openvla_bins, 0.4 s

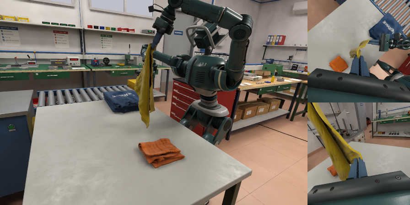R -87 -126 991, -38 53 -76, -93 -20 32, 3. L 2 -276 816, -44 77 46, 44 -26 86, 3. Base. Camera 1274, 6 -94 -33

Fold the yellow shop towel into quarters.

129 117 141 156 93 110 0 136 136 129 122 151 129 0 128 128 128
